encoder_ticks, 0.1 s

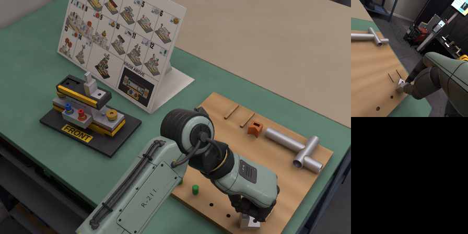R joints 19 1 109 -32 -89 55, 478 -240 86, 0 0 -100, 18 -98 0, 0, tips 19 43 148, 22 64 151, 8 53 82, -13 48 73. Torso joints 807. Base. Camera 15 -265 819, 64 25 -73, 36 -93 -1
2263,2055,3290,1687,1032,2676,0,19,43,148,22,64,151,8,53,82,-13,48,73,807,0,0,2048

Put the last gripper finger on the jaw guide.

2263,2056,3291,1688,1030,2675,0,20,56,144,24,52,146,8,53,78,-13,50,70,807,0,0,2048
